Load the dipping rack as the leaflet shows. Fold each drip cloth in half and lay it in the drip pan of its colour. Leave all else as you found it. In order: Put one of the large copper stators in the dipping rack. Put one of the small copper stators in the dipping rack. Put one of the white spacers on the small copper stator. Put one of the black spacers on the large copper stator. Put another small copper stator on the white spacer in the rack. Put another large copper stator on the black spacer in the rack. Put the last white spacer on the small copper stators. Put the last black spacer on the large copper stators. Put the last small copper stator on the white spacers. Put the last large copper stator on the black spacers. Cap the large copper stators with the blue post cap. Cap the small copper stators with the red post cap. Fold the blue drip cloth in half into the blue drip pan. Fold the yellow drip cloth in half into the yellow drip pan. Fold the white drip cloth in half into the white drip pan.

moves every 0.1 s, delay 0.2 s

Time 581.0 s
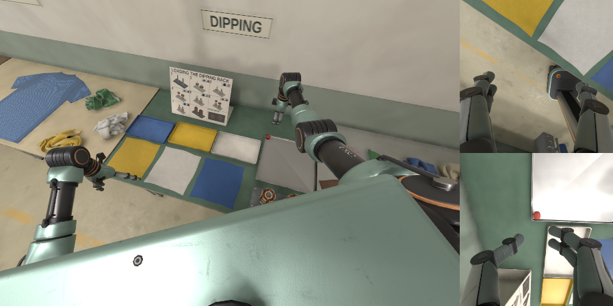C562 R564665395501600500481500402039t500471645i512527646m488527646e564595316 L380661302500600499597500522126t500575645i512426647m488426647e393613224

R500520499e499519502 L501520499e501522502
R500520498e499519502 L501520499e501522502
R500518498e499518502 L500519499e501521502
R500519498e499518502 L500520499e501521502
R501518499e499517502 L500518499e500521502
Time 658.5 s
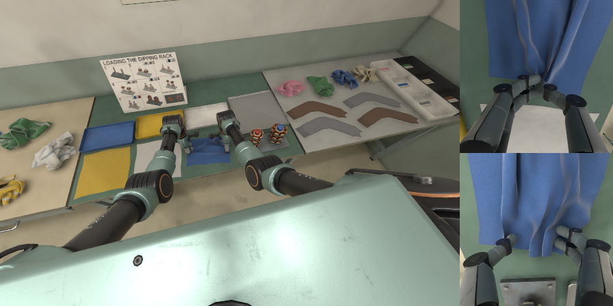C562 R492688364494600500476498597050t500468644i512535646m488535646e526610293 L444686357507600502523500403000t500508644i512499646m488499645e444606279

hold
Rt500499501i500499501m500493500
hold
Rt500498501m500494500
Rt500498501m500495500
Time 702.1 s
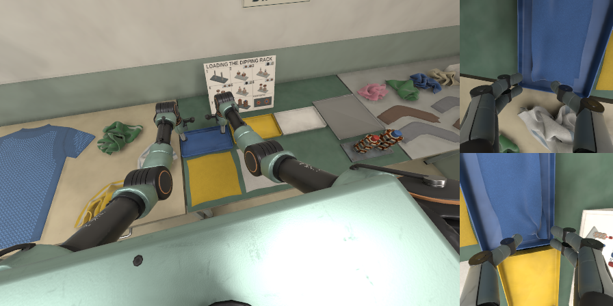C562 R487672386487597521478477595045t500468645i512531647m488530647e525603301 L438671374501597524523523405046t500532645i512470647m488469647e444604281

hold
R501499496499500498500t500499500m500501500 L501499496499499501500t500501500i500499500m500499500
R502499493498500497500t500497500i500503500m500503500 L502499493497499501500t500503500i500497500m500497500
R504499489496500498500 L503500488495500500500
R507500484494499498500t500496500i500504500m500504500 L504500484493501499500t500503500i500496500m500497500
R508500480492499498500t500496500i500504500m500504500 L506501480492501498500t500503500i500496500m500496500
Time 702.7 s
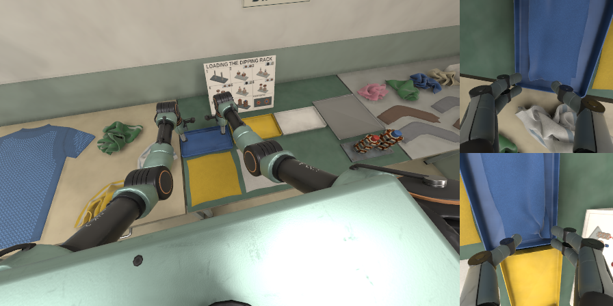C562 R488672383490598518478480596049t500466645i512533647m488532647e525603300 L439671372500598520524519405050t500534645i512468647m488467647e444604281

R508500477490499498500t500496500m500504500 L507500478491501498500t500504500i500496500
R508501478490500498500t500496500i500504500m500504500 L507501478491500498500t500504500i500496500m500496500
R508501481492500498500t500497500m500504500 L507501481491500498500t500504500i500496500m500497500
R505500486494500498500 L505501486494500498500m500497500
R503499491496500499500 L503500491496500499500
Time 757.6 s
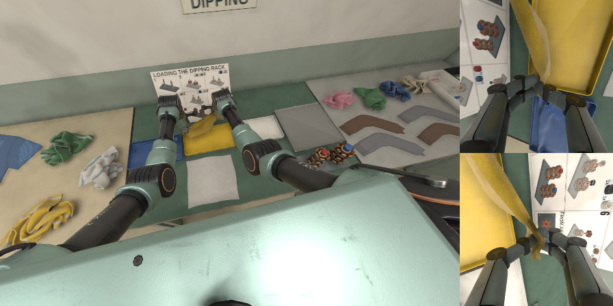C562 R481661403481585550483447583000t500495642i512508645m488508645e524601301 L442663380499595530523529407000t500505642i512494644m488494644e447602282

R500500498 L500499499
R500501498
R501504497 L500500500501500500500
R503506496499500500500 L500502500
R504508494 L501504500501500500500
R504508493498500500500 L501503500502500501500
R505507490496500499500 L500503498
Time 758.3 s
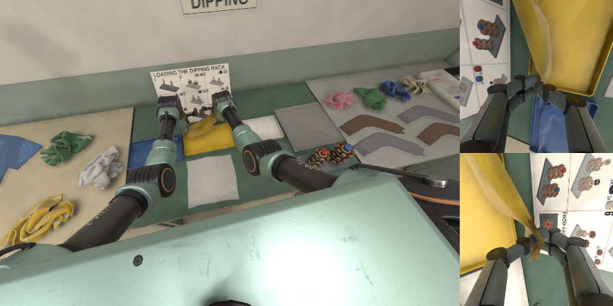C562 R482664402481585549483448584000t500495642i512508645m488508645e524602301 L442664380499595531523530407000t500505642i512494644m488494644e446602282

R506504488495500498500 L500503497
R505503487494499498500 L500504496
R504503487493499499500 L500504496
R504503488494500499500 L500504496
R504504489494500499500 L500504496
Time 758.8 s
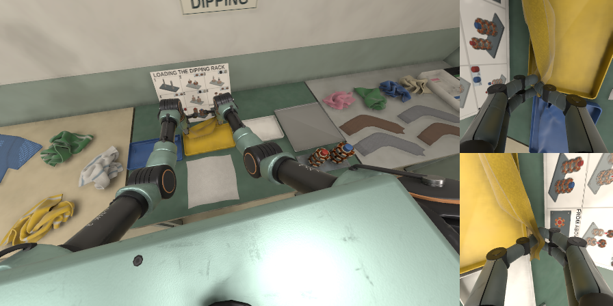C562 R484667397483589542482455587000t500495642i512508645m488508645e525603300 L442667380498595532523532408000t500505642i512494644m488494644e447604281

R504506488495499498500 L501505494499500499500
R503506489495499499500 L501506493
R502507489496500499500 L501507493498500500500
R503506490496500499500 L501507493
R503506488496500499500 L502506493499500500500
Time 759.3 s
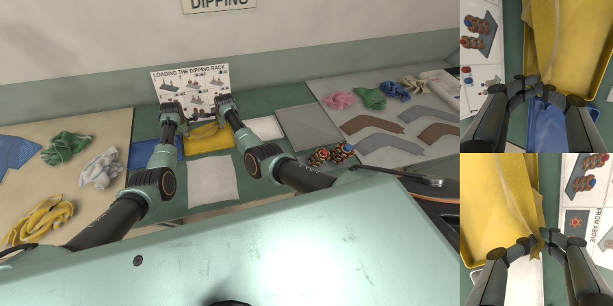C562 R485671391484593533480464591000t500495642i512508645m488508645e525604299 L442670378499595531523530408000t500505642i512494644m488494644e447605280

R503506489496500499500 L502506492499500499500
R502506489496500499500 L502506492498500499500
R503507489496500499500 L501507492
R503507489497499499500 L502507492498500500500
R503507488497499499500 L502507492
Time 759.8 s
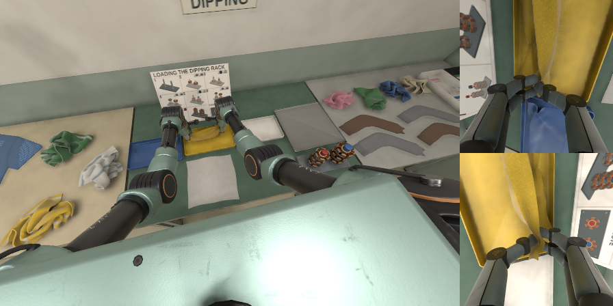C562 R486675386486595526480471594000t500495642i512508645m488508645e525605299 L443674374500596528523527407000t500505642i512494644m488494644e447606279

R503507488497500499500 L503507491498500500500
R503507489497500500500 L502508490
R503507489497500500500 L502508491498500499500
R503507489497500499500 L502507492498501499500
R502507489498500499500 L502506492498501500500
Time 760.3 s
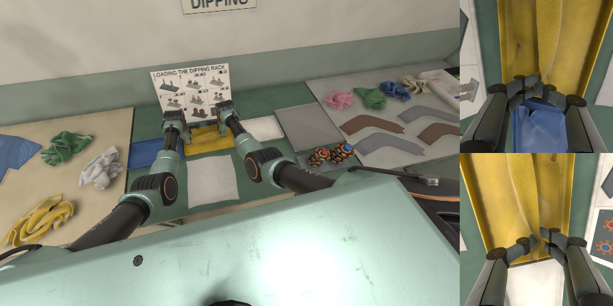C562 R488679381487597521479477595000t500495642i512508645m488508645e526607297 L444679370500597525523524406000t500505642i512494644m488494644e447608277

R502506490498500499500 L502507491498500500500
R503506490498500500500 L502506491498500499500
R503505491498499500500 L501505492498500499500
R503504493 L501504494
R501502496499500500500 L501502496
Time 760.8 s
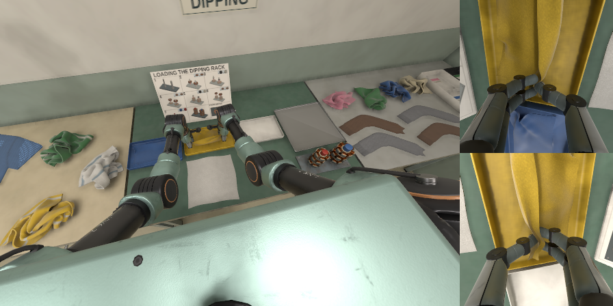C562 R489683376488598517478481596000t500495642i512508645m488508645e526609294 L445683367502598522523521405000t500505642i512494644m488494644e447609276

hold
hold
L500499499
hold
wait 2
R501498499 L500498499
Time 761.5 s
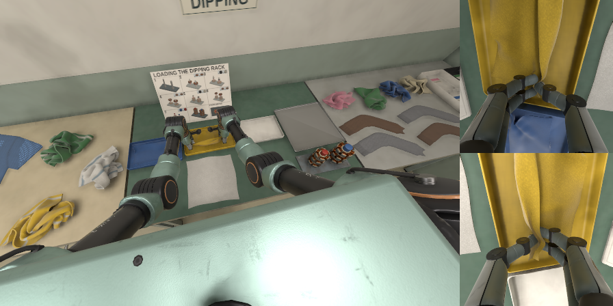C562 R489684375488598516478482596000t500495642i512508645m488508645e526609294 L445684366502598521523520405000t500505642i512494644m488494644e447609276

R501497499 L500496501
R501496500 L499493503
R500496501 L499491504
R499495502 L498489504501500500500
R499495503 L499488505
R500494503 L499487505502500501500
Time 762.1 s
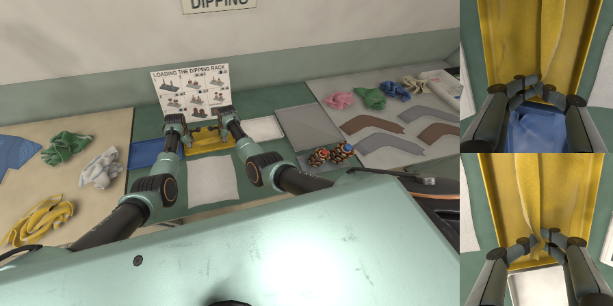C562 R489683376488598516478482596000t500495642i512508645m488507645e526608295 L444681368502598521523520405000t500505642i512494644m488494644e447608277

R500494503 L499487506
R500493502 L500488506
R499493502 L500487507502500500500
R499494502 L500488507503500500500
R499494503 L499489507503500501500
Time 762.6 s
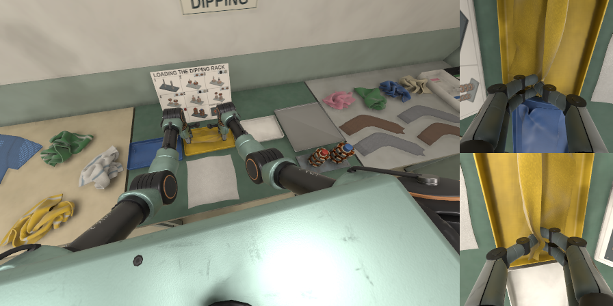C562 R489681378488598516478482596000t500495642i512508645m488507645e526607297 L444675372501597524523523405000t500505642i512494644m488494644e447606279

R499494503501500500500 L499489508503500501500
R499493504 L499489508503499501500
R499494503501500500500 L499488509503499501500
R499494503501500500500 L499489509504500501500
R499495503502500500500 L499491510504500501500
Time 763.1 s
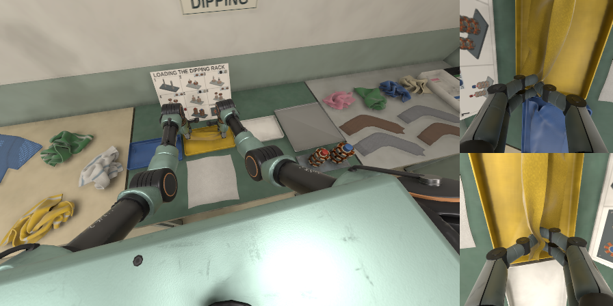C562 R488678380488598517478481596000t500495642i512508645m488507645e526605299 L443670377499596529523528407000t500505642i512494644m488494644e447604280

R499494504503500500500 L499492510505500501500
R499494503503500501500 L499493511505500501500
R499494503 L499494511505500501500
R499496503502500501500 L499497511506499501500
R499497504 L499502509506499501500
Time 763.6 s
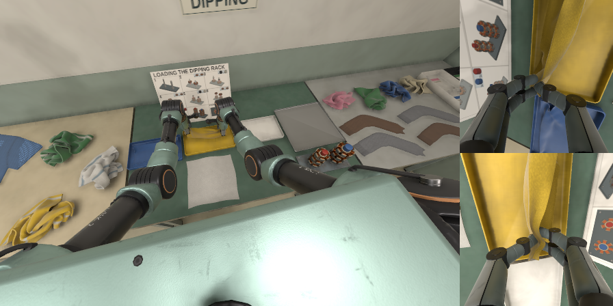C562 R487676383487597520478478595000t500495642i512508645m488507645e525605299 L442666383498593536523536409000t500505642i512494644m488494644e447602282

R500501500 L499506503503500501500
R500503497 L500508496500500500500
R502505494499500499500 L501510492499500500500
R502504493 L501510489498500500500
R502504493499500500500 L501509489498500500500
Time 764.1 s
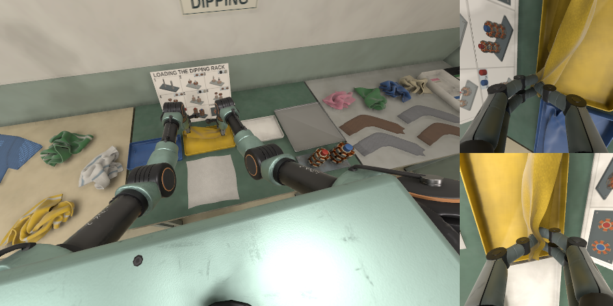C562 R487677383488597521478477595000t500495642i512508645m488507645e525605299 L442670384497592540523539411000t500505642i512494644m488494644e447603282

R502504493 L501508488498500499500
R502504493499500500500 L501509488498500499500
R502504493 L501509489498501499500
R502504493499500500500 L501509489498501500500
R502505493499500500500 L501508490498500500500
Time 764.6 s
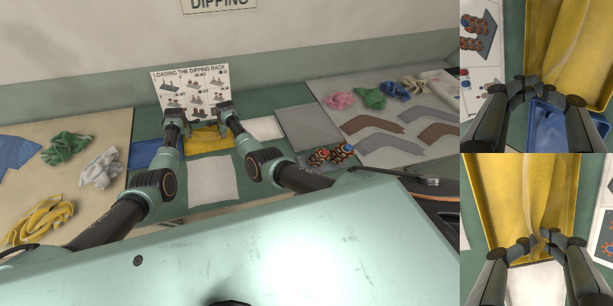C562 R488680380488597519478478595000t500495642i512508645m488507645e526606297 L443676379498593536523536409000t500505642i512494644m488494644e447605279

R502505493498500499500 L502508489497500499500
R502505493498500499500 L502509489497500499500
R502504494498500500500 L501509489497500500500
R502504493498500500500 L501509489498500500500
R502503493 L501507490498500499500
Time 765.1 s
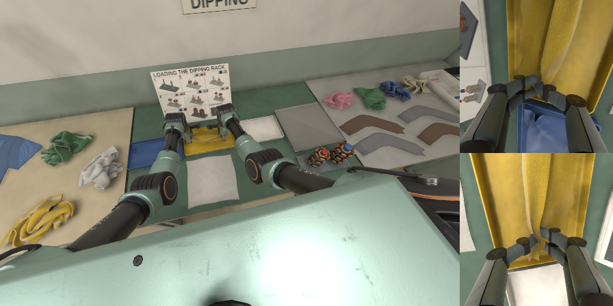C562 R489683377488598516478482596000t500495642i512508645m488507645e526607296 L443681374499595532523531408000t500505642i512494644m488494644e447607278

R502503493499500499500 L501506491498500499500
R502502495 L501504494
R501501497499500500500 L501503495499500500500
hold
hold
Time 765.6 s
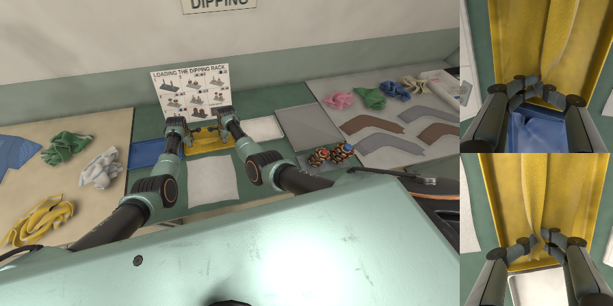C562 R490685375489598514478484596000t500495642i512508645m488507645e526608296 L444684371500596529523528407000t500505642i512494644m488494644e447608276

hold
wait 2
R501497499499500500500t500508496i500493497m500492496 L501498499499500500500t500479486i500517491m500517491
R501496499498500499500t500498500i500501499m500501499 L501497499498500500500t500493495i500504497m500505497
R501497499t500487502i500510501m500510501 Lt500510502i500490502m500490502
Rt500483503i500512502m500513502 Lt500517504i500485503m500485503
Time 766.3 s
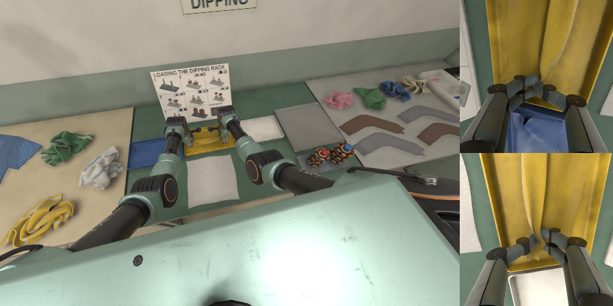C562 R490684375489599512478485596000t500495642i512509645m488508645e526607297 L444684371500596527523527406000t500505642i512494644m488494644e447608277

R501498496499500500500t500484503i500512502m500513502 L501497498499501499500t500519504i500483503m500483503
R501497495498500500500t500492502i500506501m500507501 L501496496498501499500t500512503i500490502m500490502
R501496494497499499500 L501496494t500504500i500496500m500496500
R501495493496499499500 L501496493498500500500t500499500
R502494492496500499500 L502496492497500499500
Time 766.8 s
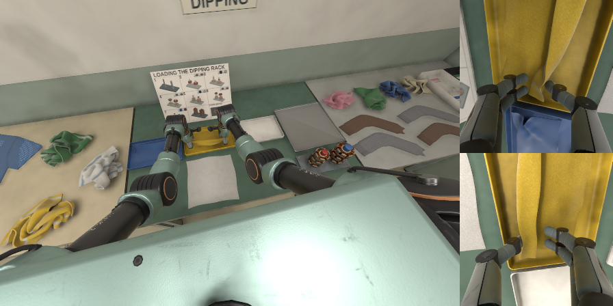C562 R490684374490599509477489597026t500477646i512521646m488521647e526607297 L444683370501597525523524406028t500523646i512478647m488479647e447608277

R502493491496500499500 L502494491496500499500
R502492491495500499500 L502492491495500499500
R501490493495499499500t500498500i500503500m500503500 L502489492495500499500t500503500i500497500m500497500
R501487496496500499500 L502486494494500499500
R501484498497500499500t500497500i500504500m500504500 L502484494493501498500t500504500i500497500m500496500
